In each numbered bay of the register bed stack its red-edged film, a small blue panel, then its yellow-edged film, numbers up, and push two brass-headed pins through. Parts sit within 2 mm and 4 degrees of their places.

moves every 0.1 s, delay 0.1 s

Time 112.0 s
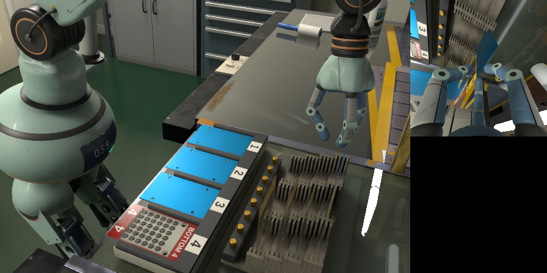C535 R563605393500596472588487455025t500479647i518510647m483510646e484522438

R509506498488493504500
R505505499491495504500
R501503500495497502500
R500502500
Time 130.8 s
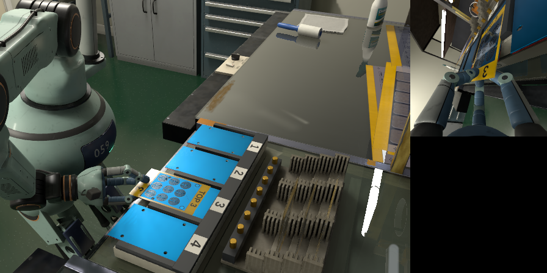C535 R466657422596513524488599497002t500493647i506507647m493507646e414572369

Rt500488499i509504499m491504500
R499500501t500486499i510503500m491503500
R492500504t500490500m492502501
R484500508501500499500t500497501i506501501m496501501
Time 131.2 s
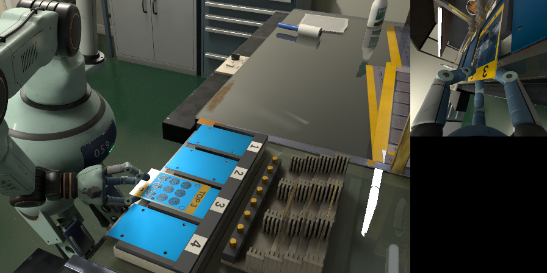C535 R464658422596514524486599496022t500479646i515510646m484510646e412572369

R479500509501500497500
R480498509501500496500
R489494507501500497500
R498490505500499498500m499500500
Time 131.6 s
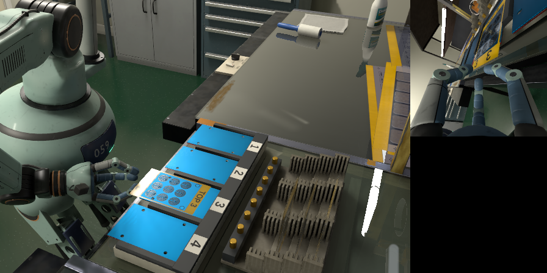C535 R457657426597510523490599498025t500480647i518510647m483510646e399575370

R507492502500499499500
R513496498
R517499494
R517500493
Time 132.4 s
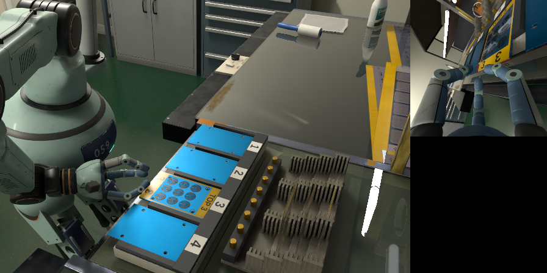C535 R465654424597509524492600498025t500480647i517510646m482510646e414572369

hold
R495495502497499499500
R490489503493497498500
R495481496487492497500
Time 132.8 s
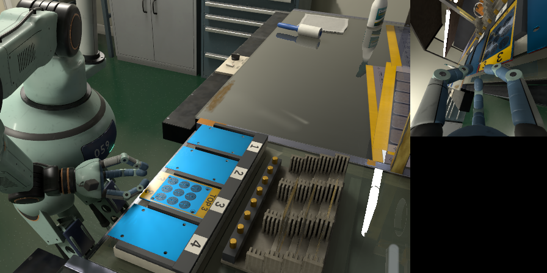C535 R463652424596509526493599492025t500480647i518510647m482510646e410570369

R506474487480486496500
R522471478475481494500
R534471470473479493500
R541471466473479493500
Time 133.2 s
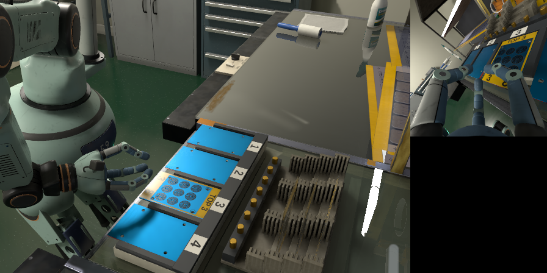C535 R471640416588515546507590458025t500480647i518510647m482510646e427546376

R545471465473479492500
R548472466473480492500
R551473466474481492500
R551473467474482493500
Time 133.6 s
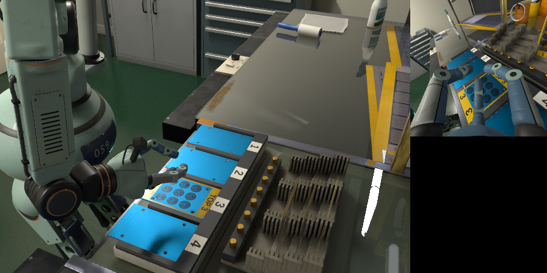C535 R491628402572529563534565432025t500480647i518510647m482510646e445528390

R552473466473482493500
R552474467473482494500
R551475469473483494500
R551476470472483494500
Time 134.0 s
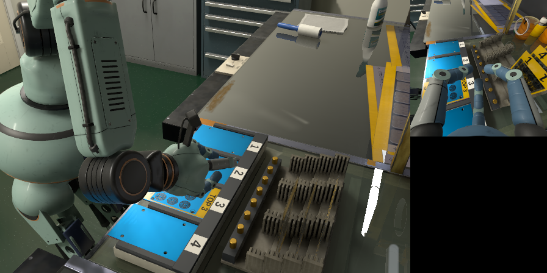C535 R513617388557550566559531426025t500480647i518510647m482510646e454522400

R548480472473484494500
R543485476475485495500
R537491480477485496500
R528499485481487498500
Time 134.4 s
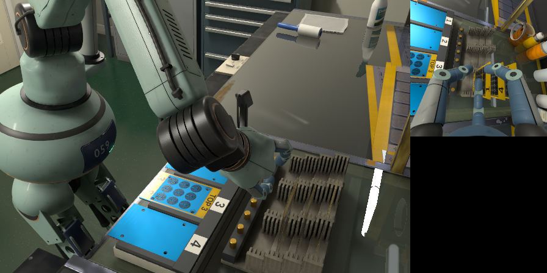C535 R532610377545570556578499437025t500480647i518510647m482510646e462523404

R521503489484489499500
R513506493488491499500
R507506496492494499500
R503504498496497500500
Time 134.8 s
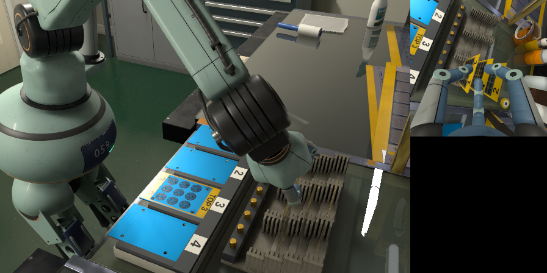C535 R538612373539579548586488450025t500480647i518510647m482510646e466526405

hold
hold
hold
R500512501499501500500t500506500i496498500m504498500
R500523501
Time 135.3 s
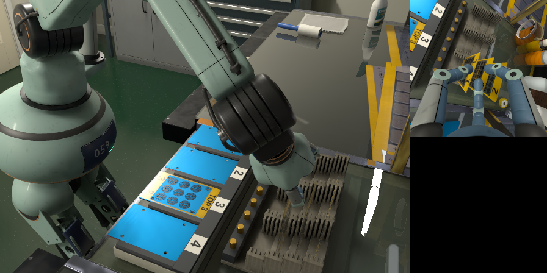C535 R538613373538580547586487451025t500480647i518510647m482510646e466527405

R500523501t500506500i496497500
R500518500t500506500i495497500m504498500
R500511500t500506500m504498500
R499506500t500506500i495497500m504498500
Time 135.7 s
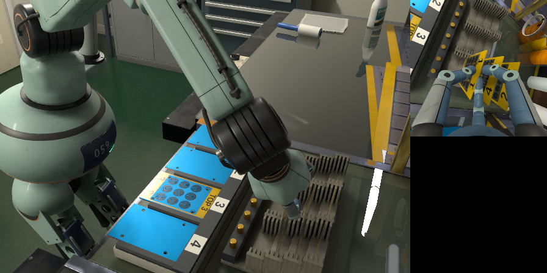C535 R538623373539580546586487451011t500489647i512507647m487508646e468530403

R499503500t500506500i495497500m504498500
Rt500501499i495497499m504497500
Ri494496499m504497500
Ri494496499m505496500
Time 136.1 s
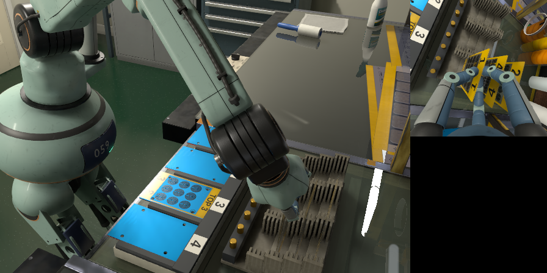C535 R538623373539580546586487451004t500490647i508506647m491506647e468530403

Rm505496499
R500498500t500504498i496497497m504497497
R500489500501499502500t500510495i488492491m512493492
R501479500501497504500t500517491i481488485m519489486
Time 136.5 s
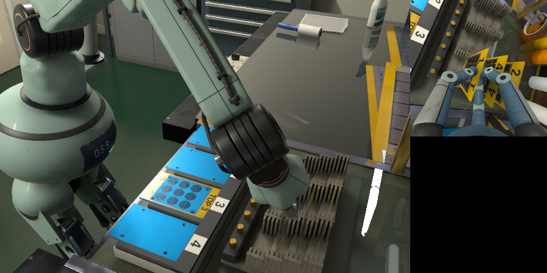C535 R538622373538580546586488451001t500490647i506504647m493504647e468530403

R501471500501495505500t500518490i479487484m521488484
R500466502501494507500
R496472510493489510500
R493483521485483514500i480487484
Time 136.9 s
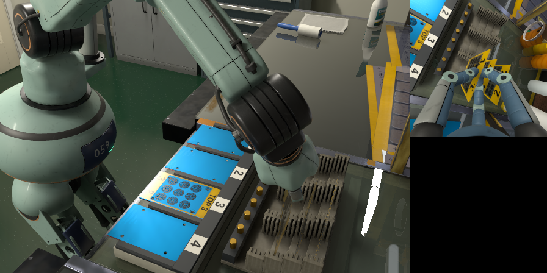C535 R537610374526583549591496458000t500492646i505504646m494504646e469527407

R490493534481479518500
R487501543480476521500
R484508550480474522500
R483513553481474522500
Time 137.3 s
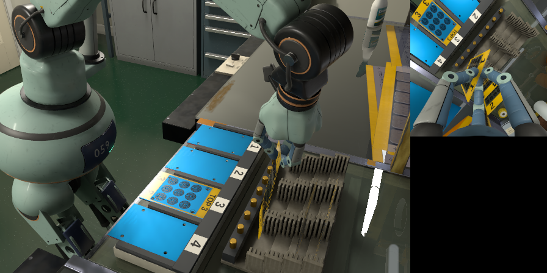C535 R531608389489596526598515488000t500492646i505504646m494504646e474518424

R482516555483474522500
R482518555484474521500
R481520556484473519500
R479521556484473518500
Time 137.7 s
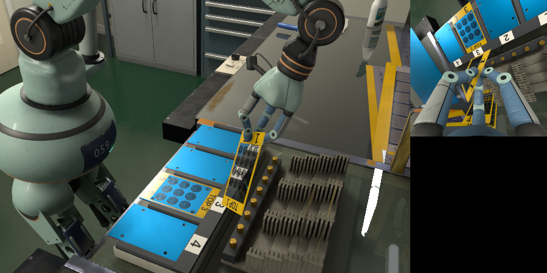C535 R523615411456589490587545517000t500492646i505504646m494504646e480515443

R477522556484473517500
R476522556484472516500
R475522555484472515500
R474523554484471513500
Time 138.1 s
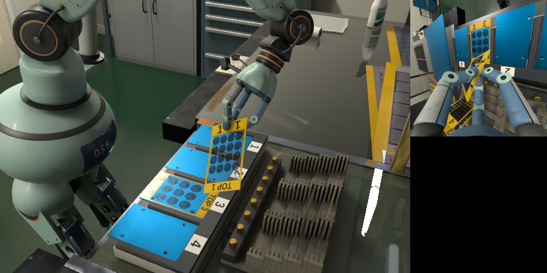C535 R513624434449569449561571535000t500492646i505504646m494504646e486519464

R473523552484470512500
R472523550484470511500
R472523548484469510500
R472523545484468510500
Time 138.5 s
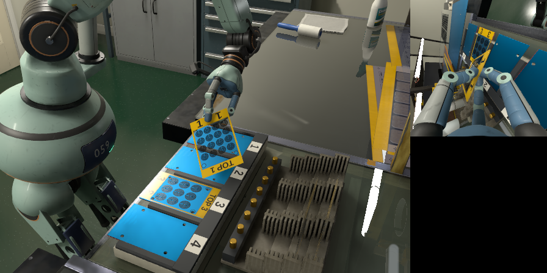C535 R501634458476541412527590535000t500492646i505504646m494504646e488530492

R473522541484468509500
R475522536485468508500
R479520529486470507500
R484518522487473506500
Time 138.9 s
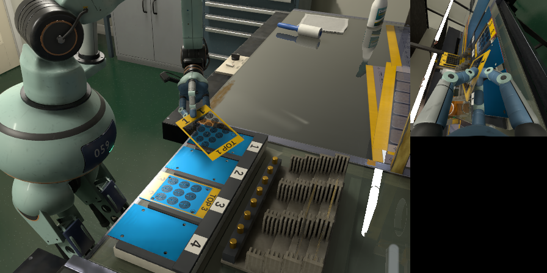C535 R493642472513521403503598521000t500492646i505504646m494504646e480547520

R490515514489477504500
R493512508491481504500
R496509504493486503500
R499507502496490502500
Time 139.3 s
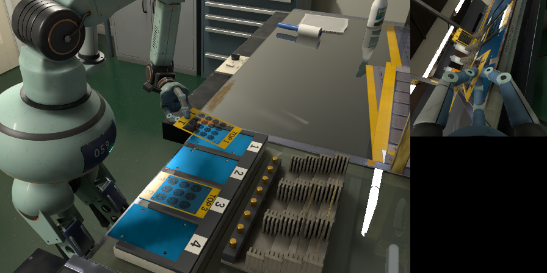C535 R489648479545506411492600503000t500492646i505504646m494504646e473559533

R500503501498495501500
R500501500
hold
hold
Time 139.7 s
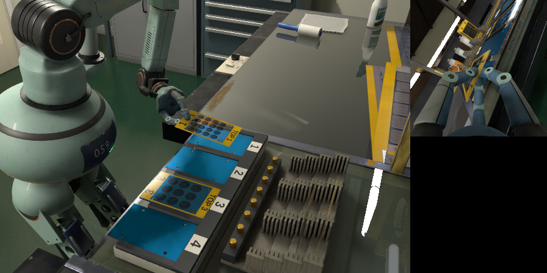C535 R489649479549505413491600501000t500492646i505504646m494504646e472561534

R501508498500501499500
R503515497501501498500
R504516497502501498500
R504512497503501498500
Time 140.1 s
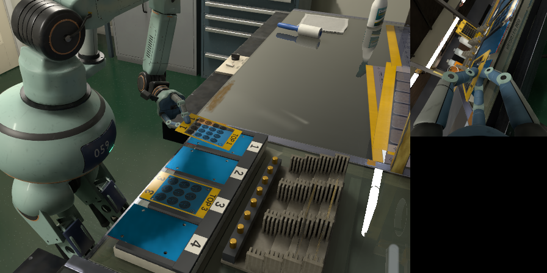C535 R490653478548505412493600502000t500492646i505504646m494504646e474566533

R504510498504500498500
R503509499504500498500
R502505499
R501501499501500500500
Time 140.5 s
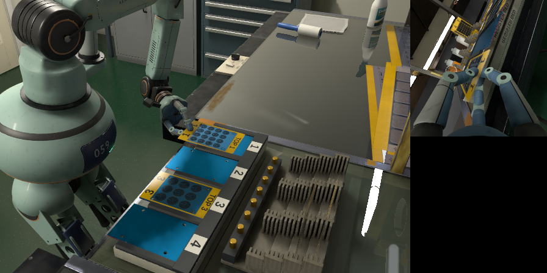C535 R492658477548508412496600507000t500492646i505504646m494504646e476568532

R500500500
hold
Rt500513493i484490489m515491489
R500500500502500501500t500504498i494496497m505497497
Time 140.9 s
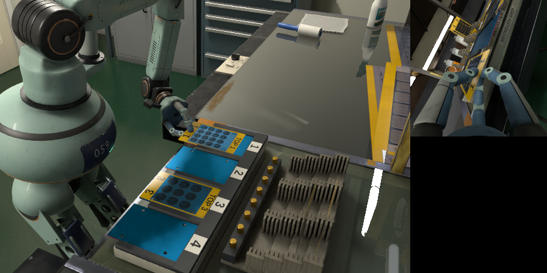C535 R492658477548508413496600507000t500492646i505504646m494504646e476567532

R500500500504500502500t500499500i501500500m499500500
R500500500504500502500t500497500i503501500m498501500
R500501500503500502500t500495500i504502500m496502500
Rt500488500i511506500m490505500
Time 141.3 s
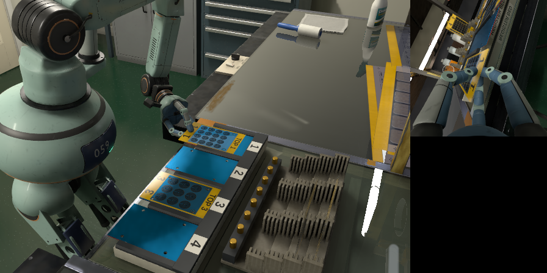C535 R492658477548514413493599512005t500488647i507505647m492506646e476564532

R498500501t500488500i511505500m490505500
R491500504t500494500i508504500
R484500507499500499500
R480500509498500498500m499501500
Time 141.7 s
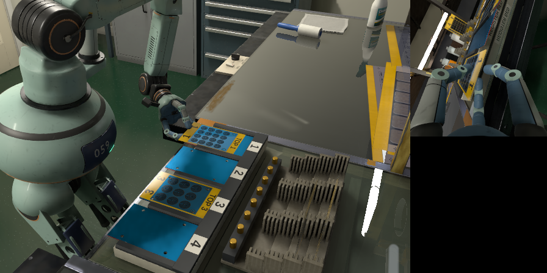C535 R488658479548514413493599512025t500479647i517510647m482510646e472564535

R480499508497500498500i501500500
R487494503497500499500
R495489498497501499500
R504490493
